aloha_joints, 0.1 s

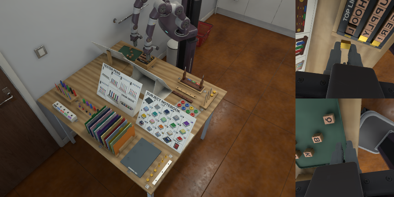R joints -12 32 45 85 1 18 65, 417 -114 65, 0 1 -100, -81 -58 -1, 9. L joints 2 29 28 105 -3 18 -52, 408 208 124, 0 2 -100, -79 -61 -1, 18. Torso joints 795. Base. Camera 1013 1646 1420, -24 -59 -77, -91 41 -3
[0.043, 0.503, 0.492, 1.829, -0.058, 0.313, -0.905, 0.19, -0.205, 0.550, 0.792, 1.485, 0.015, 0.308, 1.138, 0.09, 0.795, 0.000, 0.000, 0.000]

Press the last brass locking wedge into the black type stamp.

[0.014, 0.533, 0.489, 1.803, -0.026, 0.313, -1.067, 0.13, -0.205, 0.550, 0.793, 1.485, 0.017, 0.308, 1.136, 0.10, 0.795, 0.000, 0.000, 0.000]
